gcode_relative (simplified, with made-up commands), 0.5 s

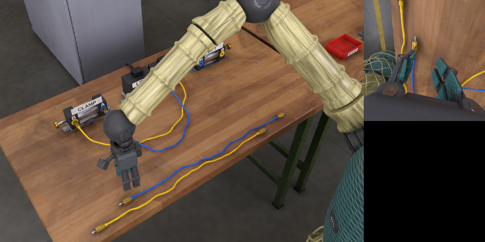R 785 -157 76, -1 -1 -100, 44 -90 0, 50. Camera 617 561 1069, 0 -69 -72, -100 -1 1

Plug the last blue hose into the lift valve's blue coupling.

G91 G1 X-9.4 Y26.5 Z-10.3 A-0.1 B-0.2 C7.3 S50.0
